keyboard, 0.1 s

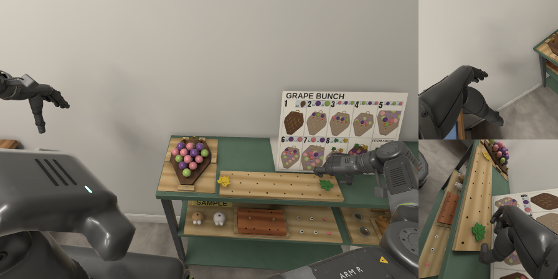R 403 667 480, 8 98 21, -91 -1 42, 33, tips 15 14 109, 15 80 110, 6 44 74, -10 40 66, -21 39 59. L -477 424 549, 0 100 0, -11 0 -99, 96, tips 15 12 123, 21 -106 124, 4 -106 125, -13 -107 122, -28 -104 102. Base. Camera 714, -2 70 72, 100 2 0

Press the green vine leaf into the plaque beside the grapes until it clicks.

R> f1
